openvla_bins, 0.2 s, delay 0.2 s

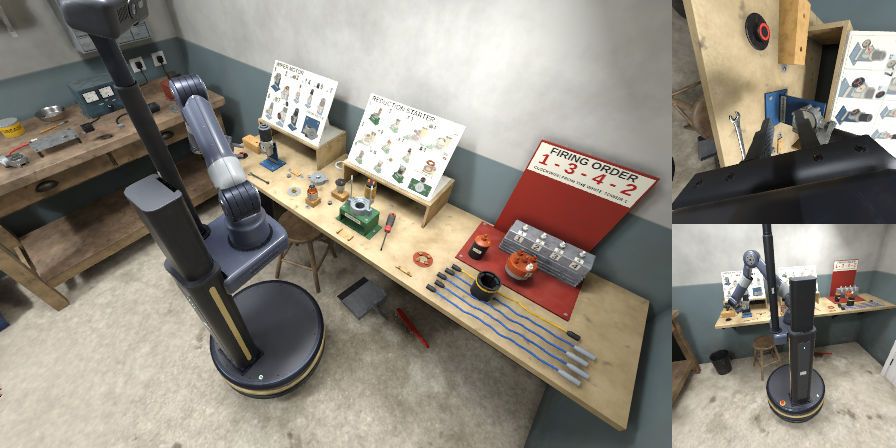R -456 -347 1463, 50 -6 86, 10 -99 -13, 33. Base. Camera 1771, 0 -69 -73

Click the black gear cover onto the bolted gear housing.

123 116 135 121 115 178 101 128 128 128
